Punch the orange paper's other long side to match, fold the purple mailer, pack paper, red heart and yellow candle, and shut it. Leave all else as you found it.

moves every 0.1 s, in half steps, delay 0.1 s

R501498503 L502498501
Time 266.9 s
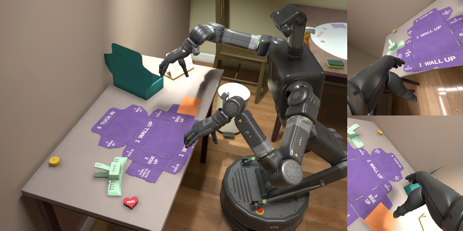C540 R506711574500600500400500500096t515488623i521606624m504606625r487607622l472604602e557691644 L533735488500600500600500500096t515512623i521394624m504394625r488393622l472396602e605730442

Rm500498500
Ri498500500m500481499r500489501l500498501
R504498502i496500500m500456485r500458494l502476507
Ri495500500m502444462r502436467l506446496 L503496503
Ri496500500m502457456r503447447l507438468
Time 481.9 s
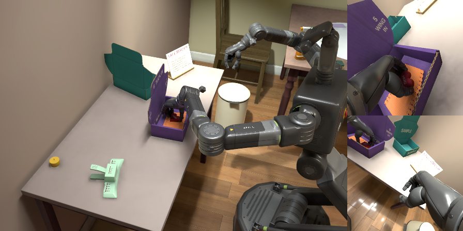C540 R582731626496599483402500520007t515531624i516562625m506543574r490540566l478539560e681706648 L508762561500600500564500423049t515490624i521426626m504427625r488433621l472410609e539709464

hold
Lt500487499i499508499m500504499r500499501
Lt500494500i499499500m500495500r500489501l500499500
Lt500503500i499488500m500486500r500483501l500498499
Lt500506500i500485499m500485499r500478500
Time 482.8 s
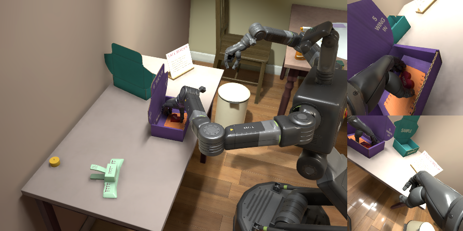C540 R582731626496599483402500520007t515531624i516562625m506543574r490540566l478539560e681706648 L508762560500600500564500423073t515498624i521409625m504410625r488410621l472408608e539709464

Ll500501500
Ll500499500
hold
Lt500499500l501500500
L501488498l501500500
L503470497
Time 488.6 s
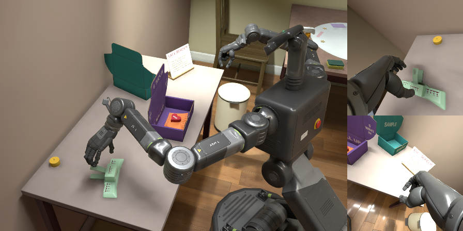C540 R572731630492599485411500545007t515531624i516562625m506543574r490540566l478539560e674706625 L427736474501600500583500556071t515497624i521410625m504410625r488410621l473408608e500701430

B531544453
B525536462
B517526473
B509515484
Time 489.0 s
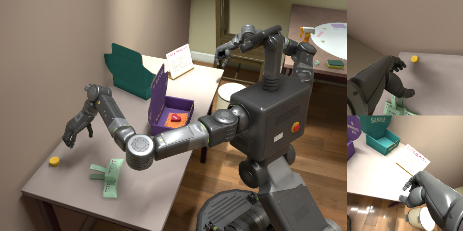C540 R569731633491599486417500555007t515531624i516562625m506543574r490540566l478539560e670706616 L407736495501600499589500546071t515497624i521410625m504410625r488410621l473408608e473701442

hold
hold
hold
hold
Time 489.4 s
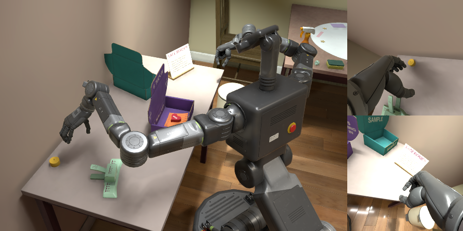C540 R570731633490599486417499556007t515531624i516562625m506543574r490540566l478539560e670706615 L407735497500600499589500546071t515497624i521410625m504410625r488410621l473408608e472701443

hold
hold
hold
hold
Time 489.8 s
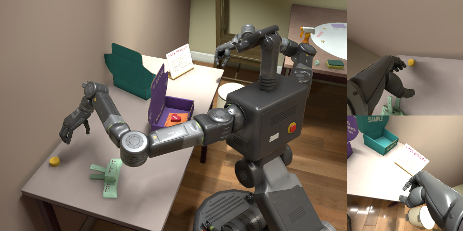C540 R569731633490599486417500556007t515531624i516562625m506543574r490540566l478539560e669706615 L406736497500600499589500546071t515497624i521410625m504410625r488410621l473408608e472701443

hold
L503496499
hold
L495502496
L479512488
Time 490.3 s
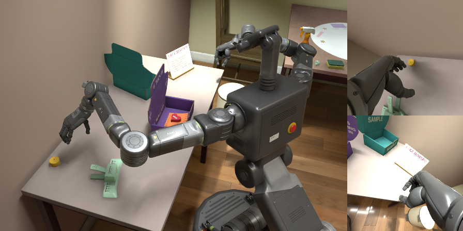C540 R569731633490599486417500556007t515531624i516562625m506543574r490540566l478539560e669706615 L406736497500600499589500546071t515497624i521410625m504410625r488410621l473408608e472701443

L456526480
L433538469
L418548463502502501500
L411552460
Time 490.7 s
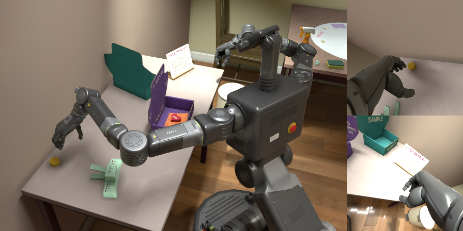C540 R569731633490599486417500556007t515531624i516562625m506543574r490540566l478539560e669706615 L394743492501600500589499545071t515497624i521410625m504410625r488410621l473408608e471702445

L416548462
L434536470
L457522478
L479510488
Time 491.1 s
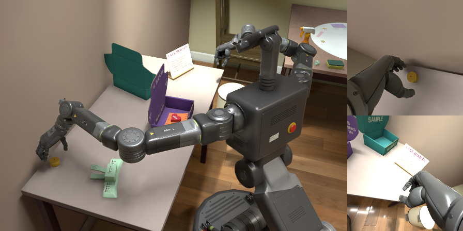C540 R569731633490599486417500556007t515531624i516562625m506543574r490540566l478539560e669706615 L381751485501600500589499545071t515497624i521410625m504410625r488410621l473408608e468704451

hold
hold
hold
hold
L502508501t500497500i500503500m500502500r500502500l500502501
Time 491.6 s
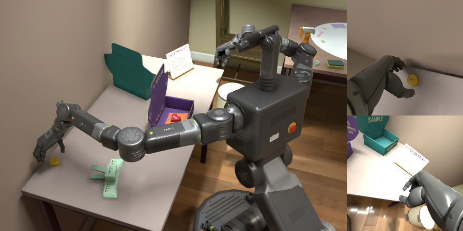C540 R569731633490599486417500556007t515531624i516562625m506543574r490540566l478539560e669706615 L380752485500600500589500545071t515497624i521410625m504410625r488410621l473408608e468704452

L502520501t500494500i500505500m500505500r500505500l500505501
L503538499i500505500r500505500
L503546499t500495500i500505500m500505500r500505500l500504500
L503542499t500495500i500505500m500505500r500505500l500504500
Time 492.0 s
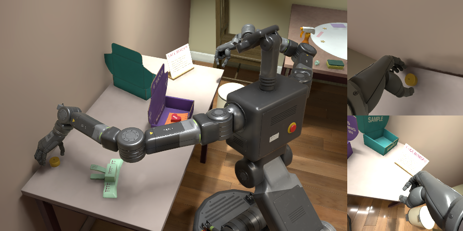C540 R569731633490599486417500556007t515531624i516562625m506543574r490540566l478539560e669706615 L380758485500600500589500545061t515491624i521416625m504415625r488415621l473414609e468705452

L503532499t500495500i500505500m500505500r500505500l500504500
L503516499t500496500i500505500m500505500r500505500l500504500
Lt500496500i500505500m500505500r500505500l500504500
Lt500496500i500505500m500505500r500505500l500504500
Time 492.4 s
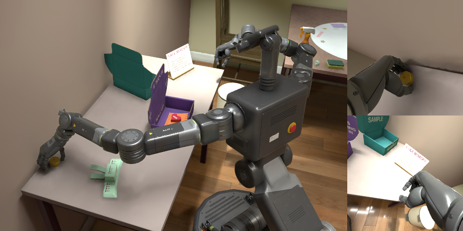C540 R569731633490599486417500556007t515531624i516562625m506543574r490540566l478539560e669706615 L380763485500600500589500545050t515486624i521422625m504421625r488421621l473419609e468707452

Lt500496500i500505500m500505500r500505500l500504500
Lt500496500i500505500m500505500r500505500l500504500
Lt500496500i500505500m500505500r500505500l500504500
Lt500496500i500505500m500505500r500505500l500504500
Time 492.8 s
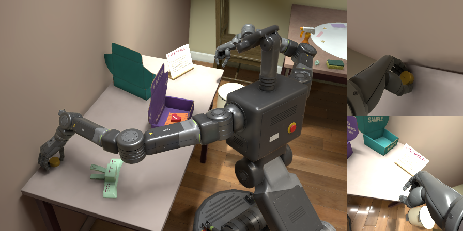C540 R569731633490599486417500556007t515531624i516562625m506543574r490540566l478539560e669706615 L380763485500600500589500545039t515482624i521428625m504428625r488427621l473424609e468707452

Lt500496500i500505500m500505500r500505500l500504500
Lt500501500i500499500m500505500r500505500l500504500
L503494499t500496500i500502500m500500499r500505500l500506500
L503480499t500491498i500504499m500500499
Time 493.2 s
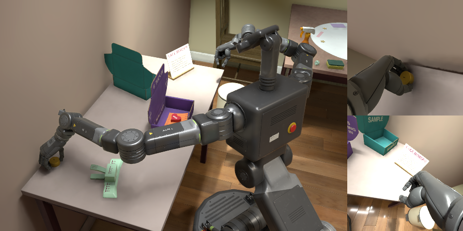C540 R569731633490599486417500556007t515531624i516562625m506543574r490540566l478539560e669706615 L380763485500600500589500545037t515482625i521429626m504431626r488433621l473429609e468707452

L505460502500502500500t501485497i500507498m500501499
L517434516500508500500m500503499
L530420536500514500500i500509498m500505499r500501500l500502500
L548424559499522502500
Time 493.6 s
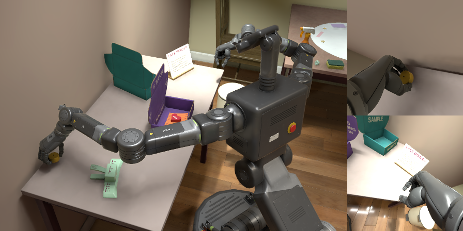C540 R569731633490599486417500556007t515531624i516562625m506543574r490540566l478539560e669706615 L382753488500600500591500541035t515479624i521429625m504429625r488435621l473433609e469704450

L560440576500528500500e504482486
L568454583500532500500
L569458584500532500500
L572456588500534500500
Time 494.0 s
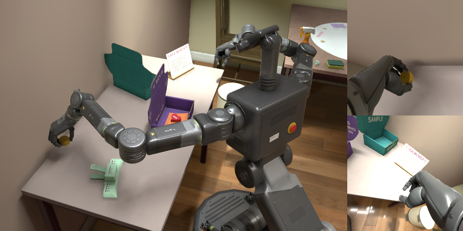C540 R569731633490599486417500556007t515531624i516562625m506543574r490540566l478539560e669706615 L393743503499600500597501523034t515479624i522430625m504430625r488436621l473434609e469702448

L572456588501534498500
L570456587501532498500
L569456586500532500500
L570456587500532500500
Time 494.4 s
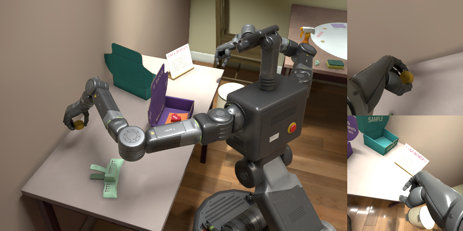C540 R569731633490599486417500556007t515531624i516562625m506543574r490540566l478539560e669706615 L406735520500600500600500501034t515479624i522430625m504430625r488436621l473434609e468701451

L570456587500534500500
L569458584501532498500e491486535
L565458580501530498500
L551466563500524500500
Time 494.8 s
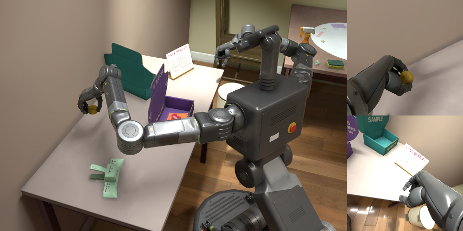C540 R569731633490599486417500556007t515531624i516562625m506543574r490540566l478539560e669706615 L419728536500600500598500480034t515479624i522430625m504430625r488436621l473434609e467699458

L537476543500518500500
L520488520
L508494506
hold
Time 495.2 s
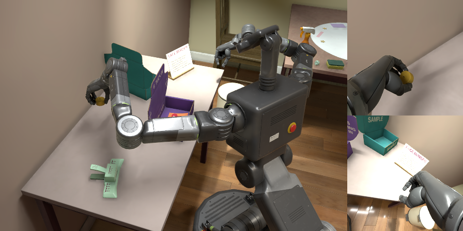C540 R569731633490599486417500556007t515531624i516562625m506543574r490540566l478539560e669706615 L423725542500600500596500472034t515479624i522430625m504430625r488436621l473434609e466698461

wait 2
B499499503
B497496511
B495491524
B492485537
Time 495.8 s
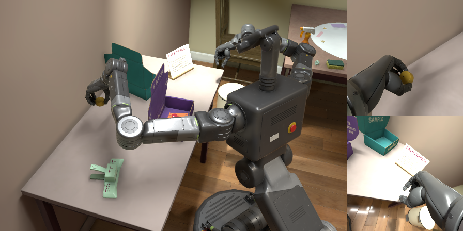C540 R567731633491599486416500555007t515531624i516562625m506543574r490540566l478539560e668706617 L423725539500600500597500474034t515479624i522430625m504430625r488436621l473434609e469698457

B490480549
B488476559
B486474567
B485471574
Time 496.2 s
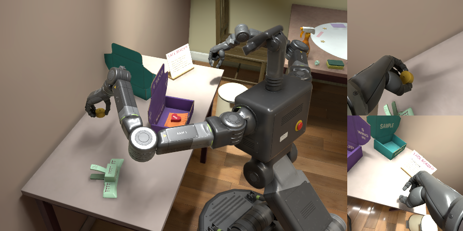C540 R558731628493599485409500542007t515531624i516562625m506543574r490540566l478539560e658706628 L429725514500600500599500489034t515479624i522430625m504430625r488436621l473434609e487698438

B484469579
B484467582
B484467581
B484468579
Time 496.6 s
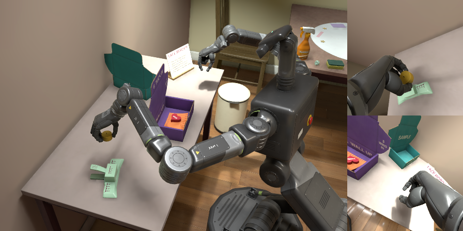C540 R543731617496599484402500520007t515531624i516562625m506543574r490540566l478539560e640706640 L444725477500600500599500511034t515479624i522430625m504430625r488436621l473434609e518698416

B485470575
B486473570
B488476561
B489480551
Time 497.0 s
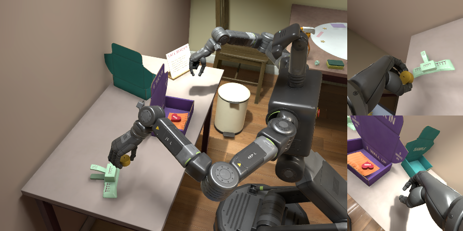C540 R532731604500599483400500497007t515531624i516562625m506543574r490540566l478539560e623706647 L467725444500600500594500534034t515479624i522430625m504430625r488436621l473434609e549698403

B491484540
B494490527
B497495514
hold
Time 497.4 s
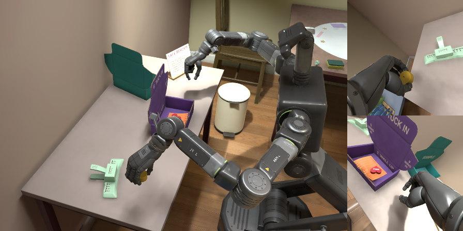C540 R529731598502599483401500488007t515531624i516562625m506543574r490540566l478539560e616706649 L478725434500600500591500542034t515479624i522430625m504430625r488436621l473434609e563698400

hold
hold
hold
hold
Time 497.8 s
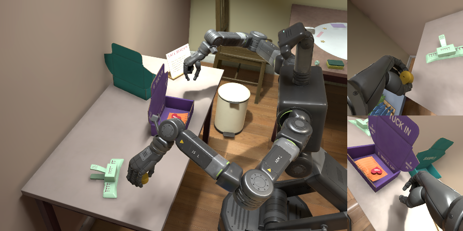C540 R528731598502599483401500489007t515531624i516562625m506543574r490540566l478539560e616706649 L477725433500600500591500542034t515479624i522430625m504430625r488436621l473434609e563698400

hold
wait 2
Rt499498501i500503501m500500501
Rt499488502i500513502m499501513r499500503l501500501
Rt499475502i501526502m498517536r499503528l501498516
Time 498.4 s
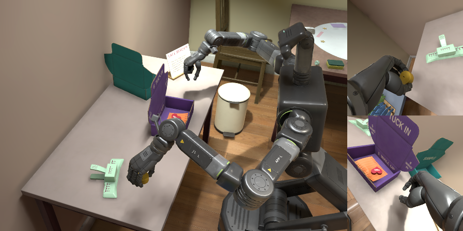C540 R528731598502599483401500489011t515528625i516566626m506543577r490540567l479539560e616706650 L477725433500600500591500542034t515479624i522430625m504430625r488436621l473434609e563698400

Rt500468500i502531500m498541547r496531552l499512540
Rt501468497i503524499m499555536r496558550l494543546
Ri505516498m500544517r497558528l493563527
Rt500488497i504511497m500522503r501536506l493551506
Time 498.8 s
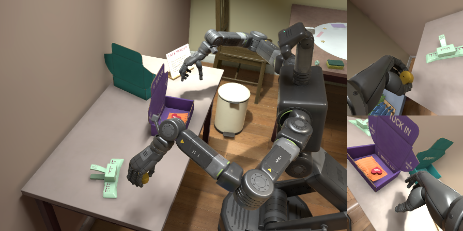C540 R528731598502599483401500489089t515493624i519599626m504594625r486588623l474575609e616706650 L477725433500600500591500542034t515479624i522430625m504430625r488436621l473434609e563698400

Rm500512500r502515498l498526495
Rm500508499r501509499l500508497
Rt500499500m500506500r500507499l501505497
L507498510500504500500
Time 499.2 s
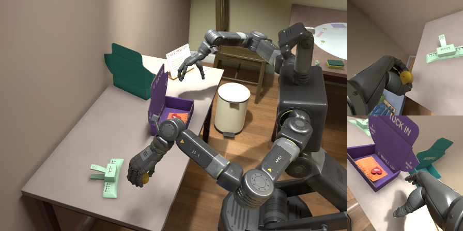C540 R528731598502599483401500489096t515488623i521602626m504606625r488605622l472601604e616706650 L477725434500600500591500542034t515479624i522430625m504430625r488436621l473434609e563698400

L511498525500508500500
L520500553500518500500
L531500582500530500500
L539502603500538500500
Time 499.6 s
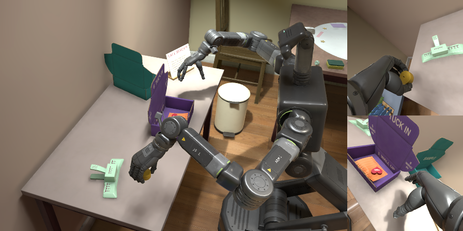C540 R528731598502599483401500489096t515488623i521602626m504607626r487607622l473602603e616706650 L480725442500600500595500532034t515479624i522430625m504430625r488436621l473434609e562699400

L543502614500540500500
L542502616500540500500e478496519
L543502614500540500500
L543502614500542500500
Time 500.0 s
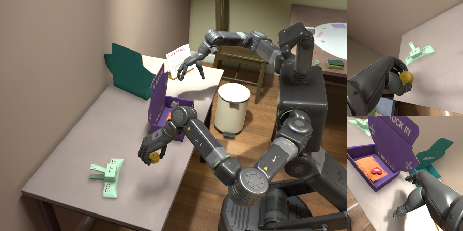C540 R528731598502599483401500489096t515488623i521602626m504607626r487607622l473602603e616706650 L488726464500600499600500506034t515479624i522430625m504430625r488436621l473434609e558698403

L543504614502542501500
L543504614503542499500
L541504613501540498500e462498540
L541502613500542500500e461492548
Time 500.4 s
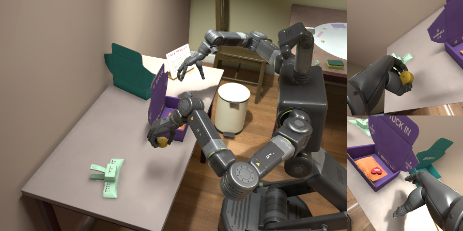C540 R528731598502599483401500489096t515488623i521602626m504607626r487607622l473602603e616706650 L495728485500600500598500478034t515479624i522430625m504430625r488436621l473434609e552699410

L541502613500540500500
L541502613502540501500t502488498i498508498m501505498
L539506612502540501500
L531506615502542501500
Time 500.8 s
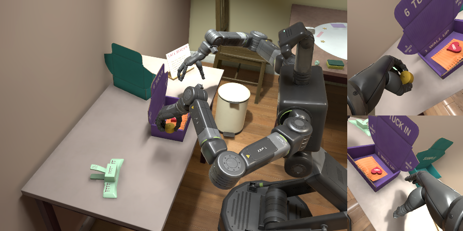C540 R528731598502599483401500489096t515488623i521602626m504607626r487607622l473602603e616706649 L503729507500600500588500453034t516479624i520430625m505430625r488436621l473434609e544699421

L524506616500540500500e458500578
L519508618500540500500e460498587
L514508619500540500500
L507528602503534499500
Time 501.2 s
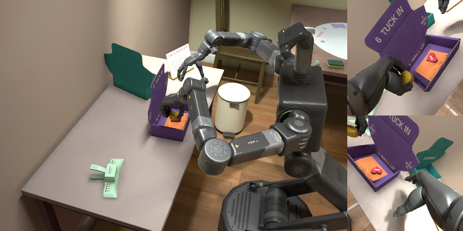C540 R528731598502599483401500489096t515488623i521602626m504607626r487607622l473602603e616706650 L506730530500600499573500431034t517480624i520430625m505430625r488436621l473434609e536699437

L496560577502526501500
L485590544502514501500
L482604520t499487498m500504499
L485602504e503548503
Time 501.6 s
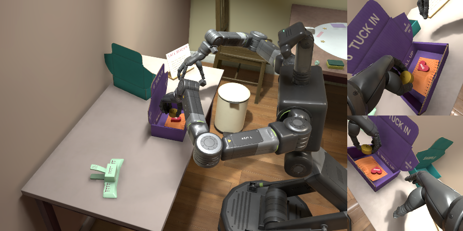C540 R528731598502599483401500489096t515488623i521602626m504607626r487607622l473602603e616706650 L504745542500600500564500423035t517480624i520430625m505430625r488436621l473434609e534707445

L494590499
L499570497
L502552496
L502532496
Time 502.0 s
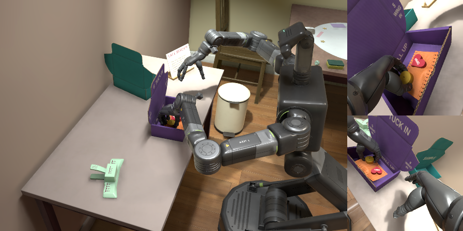C540 R528731598502599483401500489096t515488623i521602626m504607626r487607622l473602603e616706650 L503760542500600500564500423035t515480624i520430625m504430625r488436621l473434609e534714445

hold
L501502498
hold
hold
Rt500503501i500499500m500496500r500497500l499497502 Lt500491498i500505499m500503499
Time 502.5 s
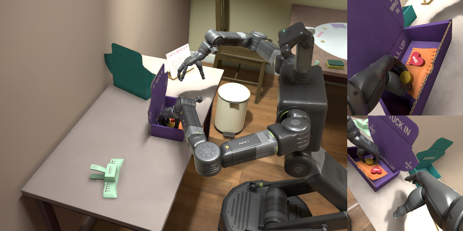C540 R528731598502599483401500489096t515488623i521601626m504607626r487607622l473602603e616706650 L503762542500600500564500423035t515479624i520430625m504430625r488436621l473434609e535715445

Rt500509502i500494500m500491500r500491500l500492504 Lt500497500i500502500m500501500
Rt500511502i500492500m500488500r500488500l500490505 Lt500501500i500499500m500499500r500499500l500499500
Rt500512501i500494499m500489500r500489500l500490504 Lt500502500i500499500m500499500r500498500l500498500
Rt500510500i500492499m500489500r500489500l500491502 Lt500502500i500498500m500498500r500497500l500497500
Rt500508499i500491499m500488499r500489500l500496501 Lt500502500i500498500m500497500r500497500l500497500
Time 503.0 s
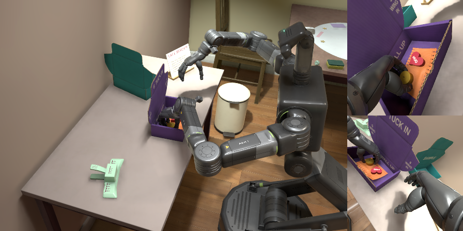C540 R528731598502599483401500489078t515500625i521592626m504594626r488594622l472591609e616706650 L503762542500600500564500423038t515481624i520428625m504429625r488435621l473433609e535715445

Rt500508500i500496500m500495500r500495500l500497500 Lt500505500i500494500m500493500r500492500l500492500
Rt500502500i500496500m500495500r500495500 Lt500508500i500489500m500489500r500484500l500484500
Rt500503500r500498500 Lr500485500l501487500
Rt500501500m500499500 Li501494500
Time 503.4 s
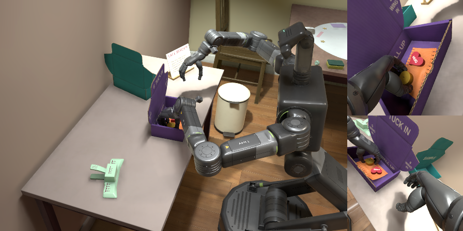C540 R528731598502599483401500489062t515508625i521585625m504585625r488585622l472586609e616706650 L503762542500600500564500423052t515487624i520420625m504420625r488423622l472421610e535715445

Rt500506500i500496500m500498500 Ll500496500
Rt500499500i500499500m500499500 Ll499497500
Rt500504500i500497500m500498500
Rt500499500i500501500m500501500
Rm500501500
hold
